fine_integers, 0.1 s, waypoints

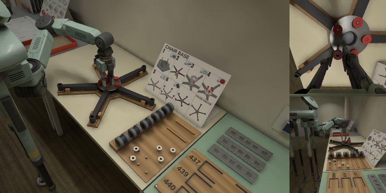R 574 -97 108, 0 0 -100, 100 -1 0, 27. Base. Camera 40 -884 828, 55 51 -66, 72 -70 6
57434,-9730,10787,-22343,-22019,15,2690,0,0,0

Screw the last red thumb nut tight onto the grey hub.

57448,-9107,10703,-22500,-21914,-21,2494,0,37,2
